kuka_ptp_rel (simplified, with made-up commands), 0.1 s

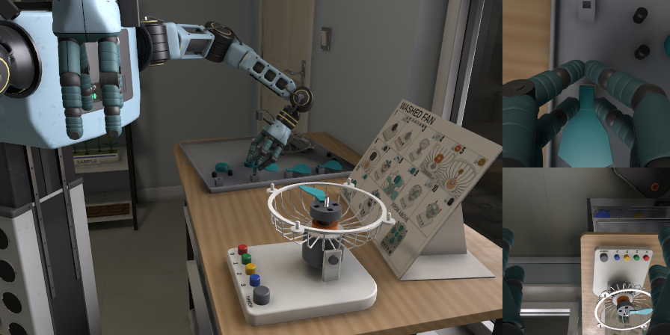R joints -15 111 45 121 -56 103 101, 342 -290 371, 0 0 -100, -57 82 0, 112, tips 19 -66 131, 19 66 131, -19 66 131, -19 -66 131. L joints 96 84 -126 89 -64 91 127, 281 430 68, -49 -39 -78, -63 78 1, 0, tips 18 5 131, 19 -8 131, -19 -13 131, -19 13 131. Torso joints 733. Base. Camera 673 -687 483, -32 88 -34, 94 34 1

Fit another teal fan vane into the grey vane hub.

R: PTP_REL {A1 -0.05, A2 0.02, A3 -0.02, A4 -0.06, A5 -0.03, A6 -0.02, A7 -0.05}
L: PTP_REL {A1 0.48, A2 -3.88, A3 0.95, A4 0.97, A5 -0.63, A6 1.87, A7 -1.01}
L: SET_index({index_x 0.0, index_y -1.3, index_z 0.0})
